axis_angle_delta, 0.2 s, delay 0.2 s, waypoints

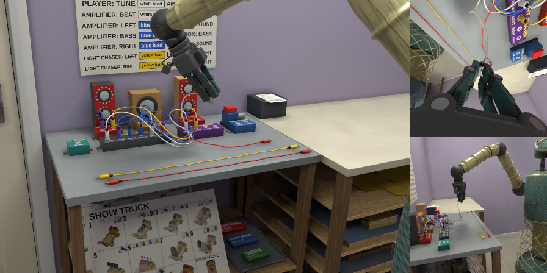R 797 -307 192, -39 -39 -84, 32 -91 27, 11. Base. Camera 131 739 503, 51 -79 -34, -83 -55 3

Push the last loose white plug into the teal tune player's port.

position: 6.8 6.4 -0.1; rotation: 0.13 -0.84 -0.53 17.2; gripper: 0.0
base: 0.0 0.0 0.0
